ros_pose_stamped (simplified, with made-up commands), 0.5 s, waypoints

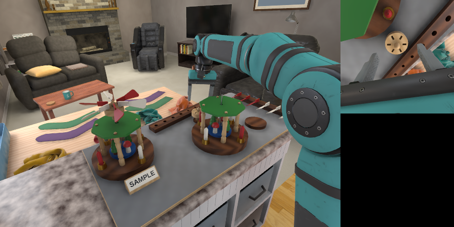R 657 -370 994, 6 6 -100, 70 71 9, 79. Camera 177 256 1350, 64 -60 -48, -70 -71 -5
pose: {position: {x: 0.6571, y: -0.3704, z: 0.9938}, orientation: {x: 0.379, y: 0.924, z: 0.040, w: 0.014}}
gripper: {position: 0.0795}

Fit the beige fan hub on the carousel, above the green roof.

pose: {position: {x: 0.6627, y: -0.3709, z: 0.9207}, orientation: {x: 0.374, y: 0.928, z: 0.000, w: 0.002}}
